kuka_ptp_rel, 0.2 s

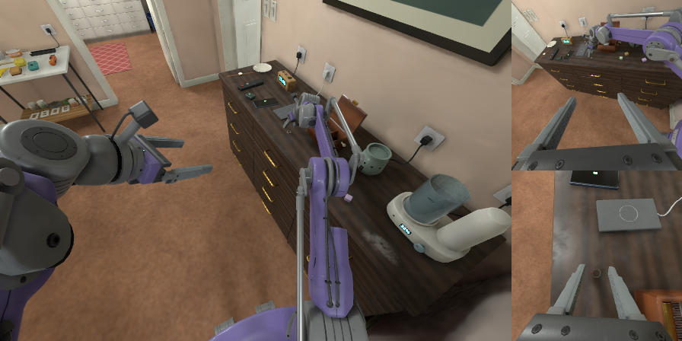R joints 25 60 94 15 57 154, 739 -490 50, 50 -3 -87, -6 -100 0, 44. L joints -10 -27 69 40 52 107, 350 -5 406, 46 -60 -66, -87 -46 -18, 80. Torso joints 313. Camera 28 -27 727, 58 -22 -79, -36 -93 0

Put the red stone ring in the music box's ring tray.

; hold
